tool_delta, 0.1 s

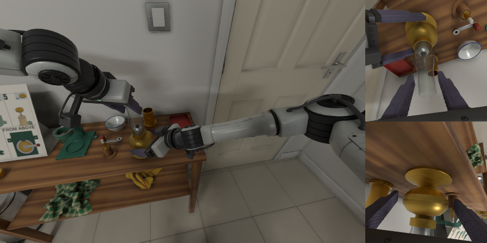R -157 423 372, -72 55 42, -51 0 -86, 120. L -178 263 374, 7 79 61, -99 0 12, 50. Camera 487, 0 65 76, 100 0 0

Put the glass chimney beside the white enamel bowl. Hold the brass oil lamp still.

R491500521500500500500 L492500509500500500500
